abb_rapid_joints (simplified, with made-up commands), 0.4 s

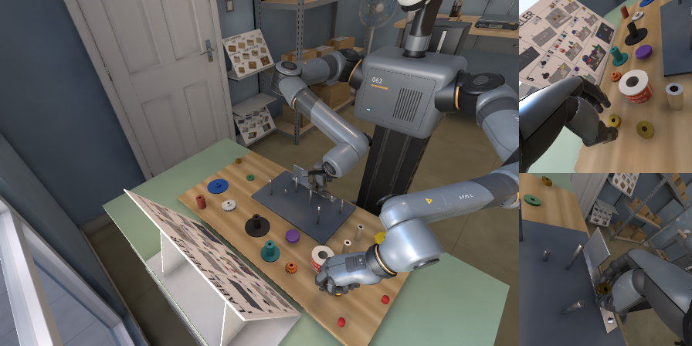R joints 91 35 -89 99 115 -105 -145, 453 -54 45, 1 0 -100, -70 -71 0, 18, tips 17 31 123, 25 65 124, 6 65 124, -13 40 64. L joints 67 52 -62 73 97 -54 -24, 710 180 56, 0 -1 -100, -61 79 0, 38, tips 17 -20 124, 26 -74 125, 6 -75 125, -13 -40 67. Torso joints 605. Base. Camera 1032 287 662, -52 -57 -64, -70 71 -6
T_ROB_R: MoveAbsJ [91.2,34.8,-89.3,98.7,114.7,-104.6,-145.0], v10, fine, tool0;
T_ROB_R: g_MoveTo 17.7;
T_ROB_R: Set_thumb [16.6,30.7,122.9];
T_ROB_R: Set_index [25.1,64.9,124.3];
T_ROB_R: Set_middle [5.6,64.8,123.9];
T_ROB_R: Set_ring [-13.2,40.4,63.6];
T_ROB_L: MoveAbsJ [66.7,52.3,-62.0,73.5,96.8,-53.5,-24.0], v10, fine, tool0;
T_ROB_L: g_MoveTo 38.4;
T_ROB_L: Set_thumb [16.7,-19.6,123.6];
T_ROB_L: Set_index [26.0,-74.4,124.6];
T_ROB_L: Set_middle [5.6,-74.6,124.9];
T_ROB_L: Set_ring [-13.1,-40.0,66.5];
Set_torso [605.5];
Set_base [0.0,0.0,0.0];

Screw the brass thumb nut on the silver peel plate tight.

T_ROB_R: MoveAbsJ [88.4,42.8,-87.2,95.1,128.9,-90.5,-113.9], v80, fine, tool0;
T_ROB_R: g_MoveTo 2.8;
T_ROB_R: Set_thumb [19.3,51.8,115.9];
T_ROB_R: Set_index [24.2,52.8,120.7];
T_ROB_R: Set_middle [5.6,53.5,120.0];
T_ROB_R: Set_ring [-13.2,40.5,59.5];
T_ROB_L: MoveAbsJ [66.7,52.2,-62.1,73.4,96.8,-53.5,-24.1], v10, fine, tool0;
T_ROB_L: g_MoveTo 38.2;
T_ROB_L: Set_thumb [16.8,-19.8,123.5];
T_ROB_L: Set_index [26.0,-74.8,124.6];
T_ROB_L: Set_middle [5.6,-74.1,124.8];
T_ROB_L: Set_ring [-13.2,-39.9,65.9];
Set_torso [606.3];
